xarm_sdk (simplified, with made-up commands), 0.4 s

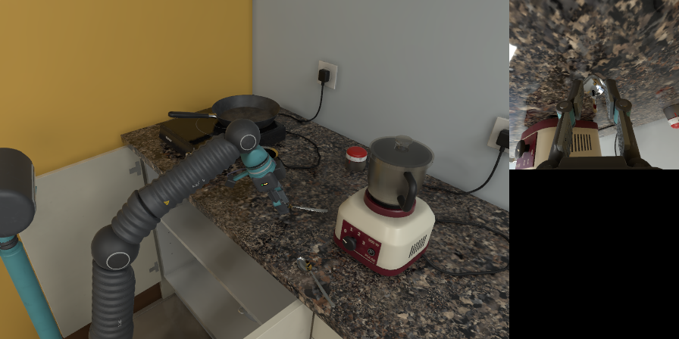R 522 -158 944, 39 -20 -90, 67 73 13, 27. Camera -47 -726 1561, 54 65 -54, 77 -64 1
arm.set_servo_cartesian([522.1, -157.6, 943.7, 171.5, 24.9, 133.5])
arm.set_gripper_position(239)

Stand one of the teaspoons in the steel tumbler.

arm.set_servo_cartesian([527.2, -142.5, 984.8, 189.1, 30.1, 162.3])
arm.set_gripper_position(1)
